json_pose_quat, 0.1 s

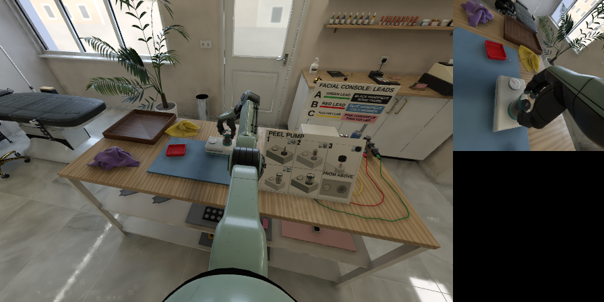R 875 34 147, 0 0 -100, 65 76 0, 51, tips 19 20 149, 31 89 150, 8 90 150, -13 51 68. Camera 114 4 691, 75 3 -66, 4 -100 0
{"arm": {"position": [0.875, 0.034, 0.147], "rotation": [0.000, -0.346, -0.938, 0.002], "gripper": 0.051, "thumb": [0.019, 0.020, 0.149], "index": [0.031, 0.089, 0.150], "middle": [0.008, 0.090, 0.150], "ring": [-0.013, 0.051, 0.068]}}

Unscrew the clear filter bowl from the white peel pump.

{"arm": {"position": [0.876, 0.034, 0.146], "rotation": [0.002, -0.378, -0.926, -0.002], "thumb": [0.020, 0.021, 0.149], "index": [0.031, 0.090, 0.150]}}
